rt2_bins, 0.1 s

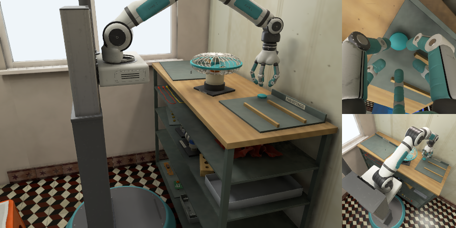R 705 -118 989, -1 0 -100, -32 -95 0, 51, tips 0 -35 146, 31 -10 147, 20 27 146, -19 27 146, -31 -10 147. Base. Camera -49 -1188 1359, 25 88 -40, 96 -27 0

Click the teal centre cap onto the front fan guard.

0 128 128 122 127 128 129 170 128 128 128 128 128 128 128 128 128 128 128 128 128 128 128 128 128 128
